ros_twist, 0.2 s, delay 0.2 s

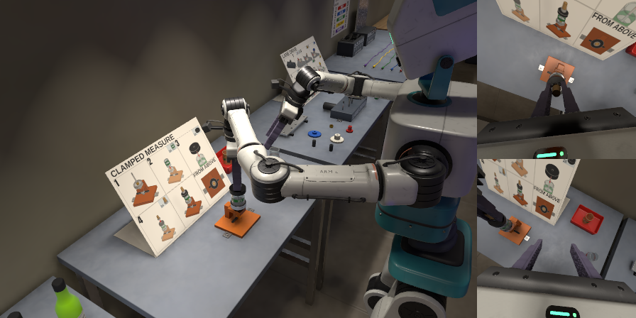R 538 -90 213, 45 14 -88, 30 -96 0, 74. L 547 131 164, 0 0 -100, 44 -90 0, 25. Base. Camera 63 990 871, 41 -74 -53, -88 -47 -3

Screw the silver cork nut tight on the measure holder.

right_twist: {linear: {x: 0.000, y: 0.000, z: 0.000}, angular: {x: 0.00, y: 0.00, z: 0.00}}
right_gripper: {position: 0.074}
left_twist: {linear: {x: 0.000, y: 0.000, z: 0.000}, angular: {x: 0.00, y: 0.00, z: -0.83}}
left_gripper: {position: 0.000}
cmd_vel: {linear: {x: 0.000, y: 0.000}, angular: {z: 0.00}}
